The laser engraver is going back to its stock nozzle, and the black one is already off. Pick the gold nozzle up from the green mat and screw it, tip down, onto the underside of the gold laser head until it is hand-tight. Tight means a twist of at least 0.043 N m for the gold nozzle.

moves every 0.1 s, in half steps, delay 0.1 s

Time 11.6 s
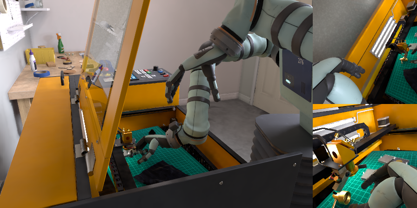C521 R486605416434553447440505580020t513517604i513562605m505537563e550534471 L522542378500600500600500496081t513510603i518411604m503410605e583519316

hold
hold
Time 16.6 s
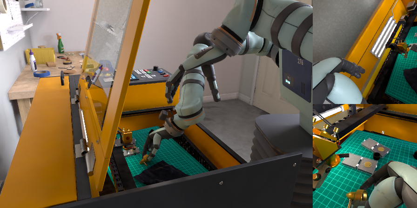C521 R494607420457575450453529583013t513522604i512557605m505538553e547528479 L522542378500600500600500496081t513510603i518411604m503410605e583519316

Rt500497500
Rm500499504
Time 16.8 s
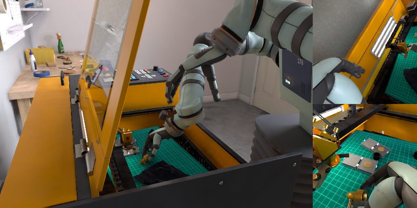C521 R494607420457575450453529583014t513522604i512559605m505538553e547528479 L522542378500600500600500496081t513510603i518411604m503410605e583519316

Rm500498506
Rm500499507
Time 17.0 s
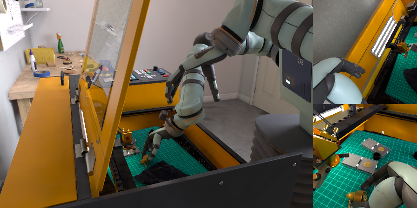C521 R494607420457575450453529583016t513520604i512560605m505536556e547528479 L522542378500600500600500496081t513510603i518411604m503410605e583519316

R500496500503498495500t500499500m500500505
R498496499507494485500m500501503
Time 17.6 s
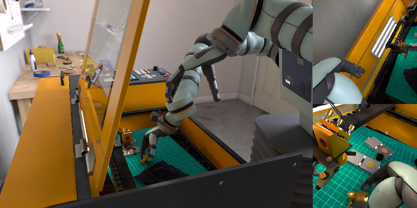C521 R493607420474586456452529583016t512519604i513560605m506536562e547528477 L522542378500600500600500496081t513510603i518411604m503410605e583519316

R495496497514490473500
R495498497514490473500
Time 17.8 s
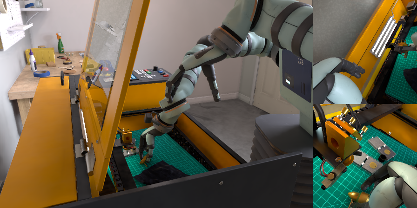C521 R492607419488591461452529583016t512519604i513559605m506536562e549531473 L522542378500600500600500496081t513510603i518411604m503410605e583519316

R493498496511490479500
R497498498511490483500
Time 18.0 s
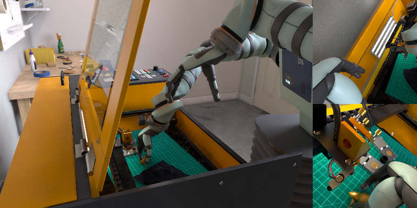C521 R492607419496593464452530582016t512519604i513559605m506536562e550532470 L522542378500600500600500496081t513510603i518411604m503410605e583519316

R502498501507494488500
Ri500502500
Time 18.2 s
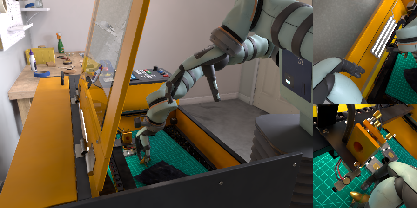C521 R491607418503594467451530582016t512519604i513560605m506536562e553536465 L522542378500600500600500496081t513510603i518411604m503410605e583519316

hold
hold
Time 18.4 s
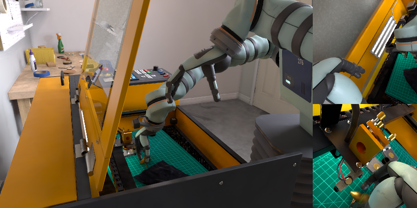C521 R492607418504594468451530582017t512519604i513560605m506536562e554537463 L522542378500600500600500496081t513510603i518411604m503410605e583519316

R505500503500504504500t500505500i500497500e501510503
R508500503499510506500e499510506
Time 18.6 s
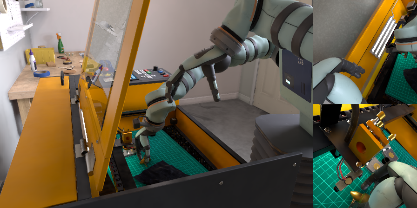C521 R492607418503595468451530582017t512519604i513560605m506536562e554537463 L522542378500600500600500496081t513510603i518411604m503410605e583519316

R508502503e499510502
Rt500504500i500497500e502512497
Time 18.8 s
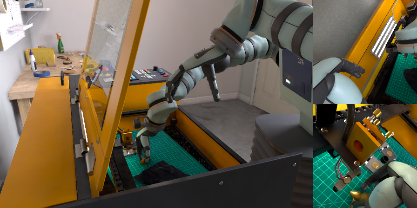C521 R492607418500594467454530584012t513523604i513557605m506536562e554538464 L522542378500600500600500496081t513510603i518411604m503410605e583519316

Rt500504500
R503502502i500497501
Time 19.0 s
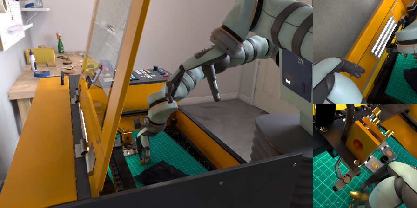C521 R492608418500594467454529584008t513525604i513555605m506536562e554538465 L522542378500600500600500496081t513510603i518411604m503410605e583519316

Rt500504500i500497501
Rt500504500i500498501
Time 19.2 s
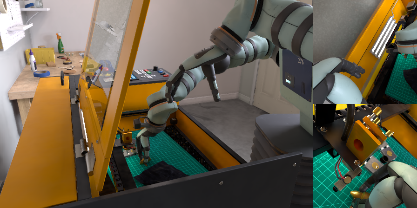C521 R492608418500594467454529584005t513527604i513553605m506536562e554539464 L522542378500600500600500496081t513510603i518411604m503410605e583519316

Rt500504500i500496500
Rt500503499i500497499
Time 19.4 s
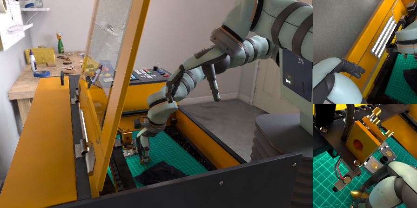C521 R492608418500594467454529584004t513528605i513552605m506536562e554539464 L522542378500600500600500496081t513510603i518411604m503410605e583519316

R506500501t501508497i501492497m500500498
Rt501515494i502487495m500500497
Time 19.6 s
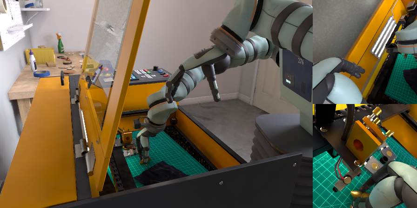C521 R492608418500594467454529584003t513528605i513550605m506536562e554539465 L522542378500600500600500496081t513510603i518411604m503410605e583519316

Rt501516494i502486495
Rm500500497
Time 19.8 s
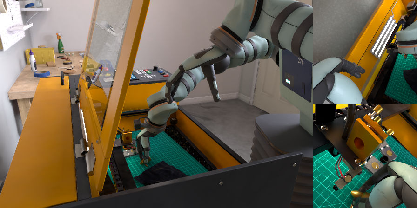C521 R492608418500594467454529584002t513529604i513550605m506536560e554539465 L522542378500600500600500496081t513510603i518411604m503410605e583519316

R505490503500502500500m500500497
R507484504497506501500
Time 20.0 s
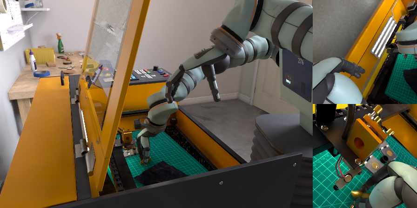C521 R492608418500594467454530584002t512529604i513550605m506536559e554539465 L522542378500600500600500496081t513510603i518411604m503410605e583519316

R507482507493514500500t502515495m500500497e487494520
R506482509488522500500
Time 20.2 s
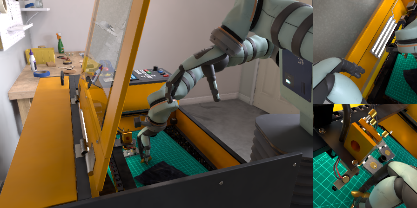C521 R492606418499594466457531585002t512529604i513550605m506537557e553537466 L522542378500600500600500496081t513510603i518411604m503410605e583519316

R506484509484530499500
R509486508479536499500m500500498
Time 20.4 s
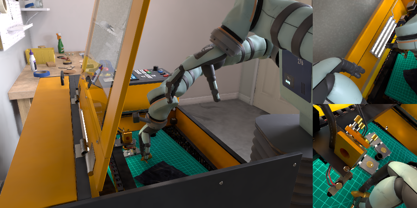C521 R493605419496592461466535587002t512529604i513550605m506537555e551536469 L522542378500600500600500496081t513510603i518411604m503410605e582519316

R509490508477542500500
R509490508475544499500
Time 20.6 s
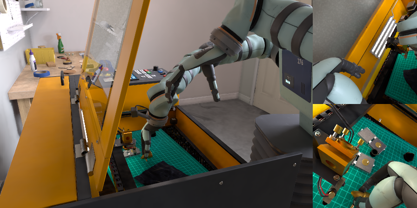C521 R493604419487587453483545588002t512529604i513550605m506537554e549535475 L522542378500600500600500496081t513510603i518411604m503410605e583519316

R509492508473546495500m500501499
R507492507473546495500
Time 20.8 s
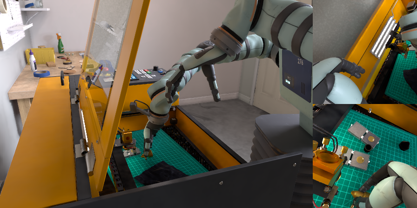C521 R494603420479582447499554584002t512529604i513550605m506537554e547535479 L522542378500600500600500496081t513510603i518411604m503410605e583519316

R507494507471546494500
R507494507471544494500
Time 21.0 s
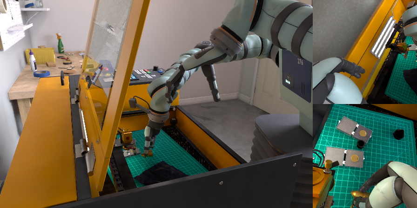C521 R494602420471577443515563577002t512529604i513550605m506538553e546537484 L522542378500600500600500496081t513510603i518411604m503410605e583519316

R507496507472544492500
R506496506470544491500
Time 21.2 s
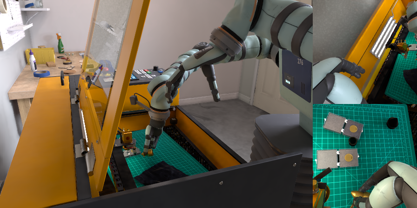C521 R494602420465573441525568569002t512529604i513550605m506538553e546537486 L522542378500600500600500496081t513510603i518411604m503410605e583519316

R506496506469542490500
R506498506469542490500e504540540
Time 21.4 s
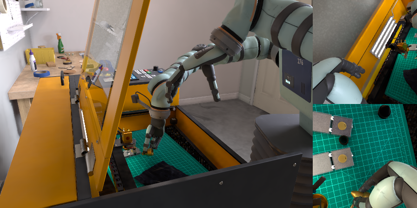C521 R494602421457567439538574555002t512529604i513550605m506538553e545540491 L522542378500600500600500496081t513510603i518411604m503410605e583519316

R504498505467542489500
R502498504467542489500
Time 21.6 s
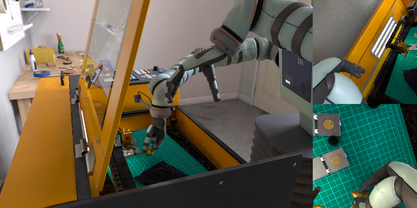C521 R494602421448560439552579533002t512529604i513550605m506538553e546546498 L522542378500600500600500496081t513510603i518411604m503410605e583519316

R503500502465540488500
R502500504463540487500
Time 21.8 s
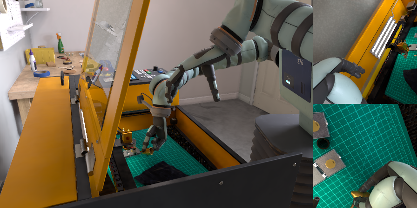C521 R494602421441555440559579514002t512529604i513550605m506538553e547551502 L522542378500600500600500496081t513510603i518411604m503410605e583519316

R501500503465538485500
R500498500466538483500
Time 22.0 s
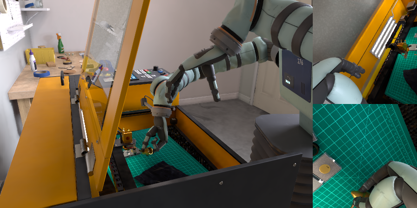C521 R494602421436551442563577499002t512529604i513550605m506538553e548553504 L522542378500600500600500496081t513510603i518411604m503410605e583519316

R500498500464538482500
R500500500462536481500
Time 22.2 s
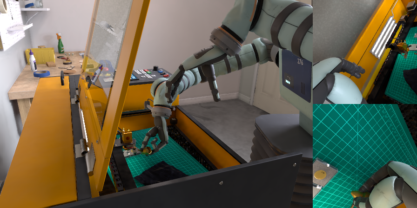C521 R493602421431548445567571479002t512529604i513550605m506538553e550558506 L522542378500600500600500496081t513510603i518411604m503410605e583519316

R500500500462536481500
R498500499462536481500
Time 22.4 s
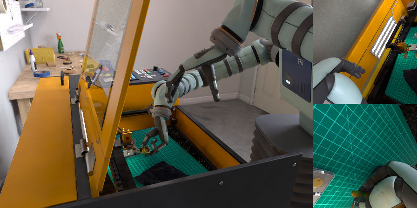C521 R493602421426545450567559455002t512529604i513550605m506538553e554566509 L522542378500600500600500496081t513510603i518411604m503410605e583519316

R497498501462534479500
R497498501461532476500
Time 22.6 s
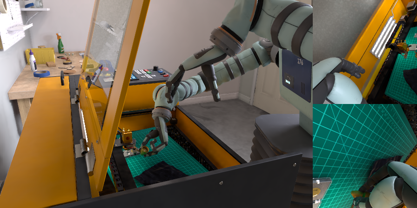C521 R492602421424545453565549442002t512529604i513550605m506538553e555569509 L522542378500600500600500496081t513510603i518411604m503410605e583519316

R497498498461532476500
R497498498464530475500
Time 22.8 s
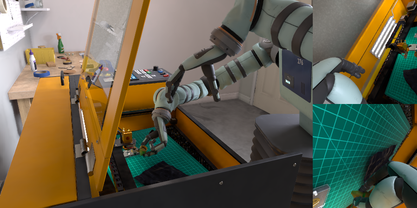C521 R491602421422546456559529425002t512529604i513550605m506538553e560577509 L522542378500600500600500496081t513510603i518411604m503410605e583519316

R497498498467526477500
R496498500472522480500
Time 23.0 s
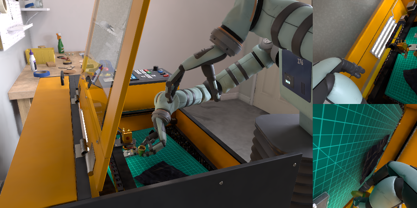C521 R491603421422547458555517418002t512529604i513550605m506538553e562579508 L522542378500600500600500496081t513510603i518411604m503410605e583519316

R497498501479514485500
R497498501487508490500
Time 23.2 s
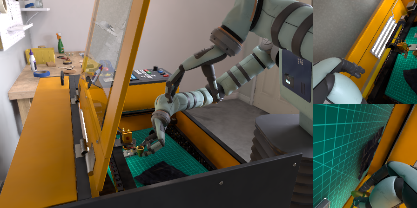C521 R490603421423549459548503413002t512529604i513550605m506538553e565583507 L522542378500600500600500496081t513510603i518411604m503410605e583519316

R500496500493504496500
hold
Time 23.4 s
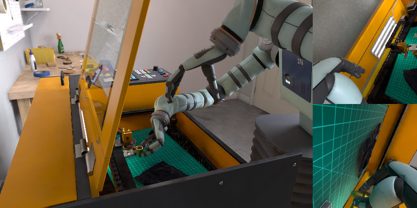C521 R490603420424550459547499412002t512529604i513550605m506538553e565583506 L522542378500600500600500496081t513510603i518411604m503410605e583519316

hold
hold
R488496497
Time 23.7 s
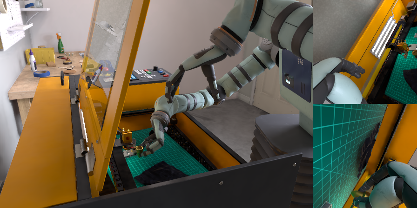C521 R490603420423549459547499412002t512529604i513550605m506538553e566583506 L522542378500600500600500496081t513510603i518411604m503410605e583519316

R474496493499500502500
R470496491497498501500
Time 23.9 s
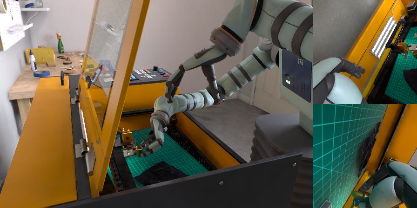C521 R487603420423549459547499412002t512529604i513550605m506538553e564582504 L522542378500600500600500496081t513510603i518411604m503410605e583519316

R472498492497498501500
R479496496
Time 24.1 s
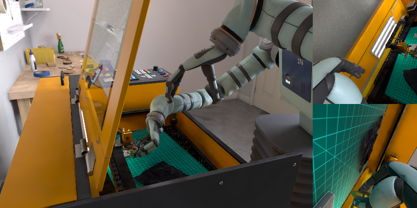C521 R484603418424549457548498412002t512529604i513550605m506538553e562580501 L522542378500600500600500496081t513510603i518411604m503410605e583519316

R488494497499500502500
R496494500
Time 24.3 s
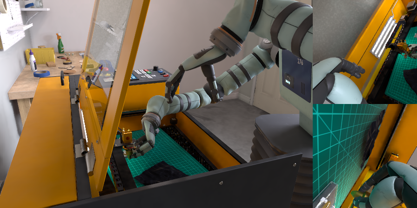C521 R482603418424548457548498412002t512529604i513550605m506538553e561579500 L522542378500600500600500496081t513510603i518411604m503410605e583519316

hold
R502492501
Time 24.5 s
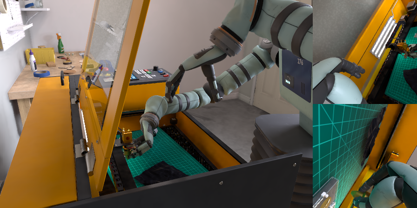C521 R481603418424548457548498412002t512529604i513550605m506538553e561578499 L522542378500600500600500496081t513510603i518411604m503410605e583519316

R502490501
R503490502
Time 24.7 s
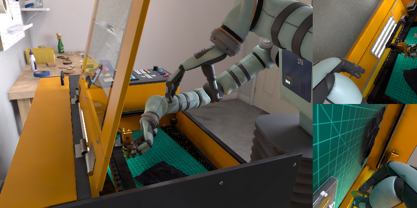C521 R481602418423548457548498412002t512529604i513550605m506538553e561578499 L522542378500600500600500496081t513510603i518411604m503410605e583519316

R503492502500498500500
R502494504500492500500
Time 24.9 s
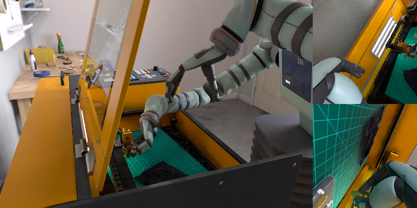C521 R481602418423548457548498412002t512529604i513550605m506538553e561578499 L522542378500600500600500496081t513510603i518411604m503410605e583519316

R500494504500486500500
R500496504500484500500
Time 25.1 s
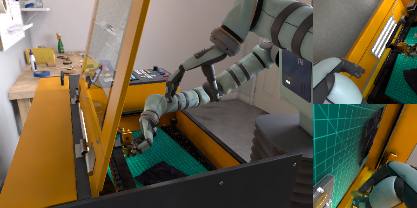C521 R481602418426548454552498414002t513529604i513550605m506538553e559576498 L522542378500600500600500496081t513510603i518411604m503410605e583519316

R501496506500484500500
R500496504500482500500
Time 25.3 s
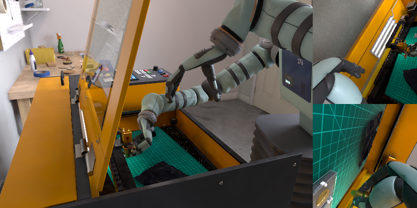C521 R481602418428548450556498417002t513529604i513550605m506538553e559575498 L522542378500600500600500496081t513510603i518411604m503410605e583519316

R501494503500484500500
R502494504498490499500
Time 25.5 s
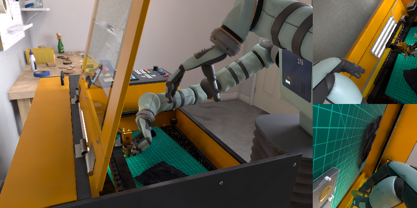C521 R481602418432548444563498422002t513530604i513550605m506538553e557572496 L522542378500600500600500496081t513510603i518411604m503410605e583519316

hold
hold
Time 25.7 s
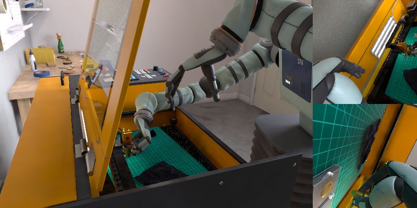C521 R481601418434548442565497424002t513529604i513550605m506538553e556571496 L522542378500600500600500496081t513510603i518411604m503410605e583519316

Rt502511496i502489496
Rt501504499i501496499
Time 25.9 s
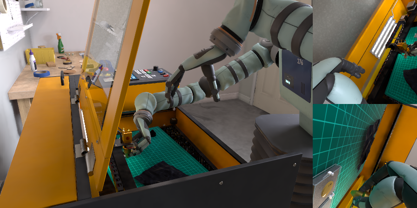C521 R481601418434548442565497424002t513529604i513550605m506538553e556571496 L522542378500600500600500496081t513510603i518411604m503410605e583519316

Rt500499500i500501500
R503496502t500499500i500501500
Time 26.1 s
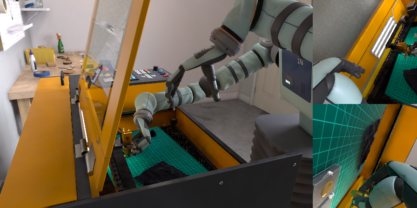C521 R481601418434548442565497424003t514529604i513552605m506538553e556571496 L522542378500600500600500496081t513510603i518411604m503410605e583519316

Rt499498500i499502500
Rt500498500i500502500
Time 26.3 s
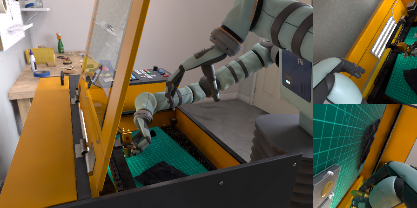C521 R481601418434548442565497424005t513528604i513553605m506538553e556571496 L522542378500600500600500496081t513510603i518411604m503410605e583519316

Rt500497500i500502500
hold
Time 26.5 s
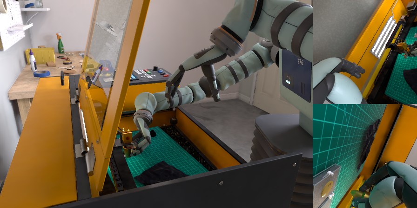C521 R481601418434548442565497424006t513527604i513554605m506538553e556571495 L522542378500600500600500496081t513510603i518411604m503410605e583519316

hold
hold
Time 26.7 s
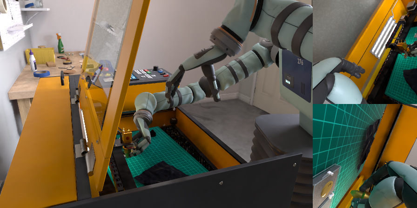C521 R481601418434548442565497424008t513526604i513555605m506538553e556571495 L522542378500600500600500496081t513510603i518411604m503410605e583519316

R503496502501502503500t499498500
R506500501501508503500i500499500
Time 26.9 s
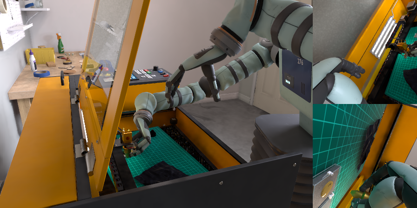C521 R481601418433548443564498423008t513525604i513555605m506538553e556571496 L522542378500600500600500496081t513510603i518411604m503410605e583519316

R512502503500516504500t499496500i500501500
R521498504499520506500t499490500i499507500m500499504
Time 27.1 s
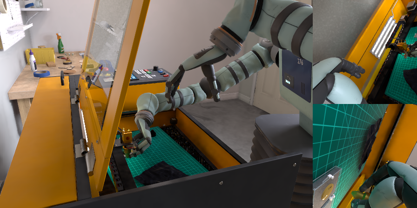C521 R481602418431548445561498421009t513524604i513554605m506538553e557573497 L522542378500600500600500496081t513510603i518411604m503410605e583519316

R530494505499522506500t500486500i500513500m500499506
R533490499499524506500t500485500i500516500m500499506
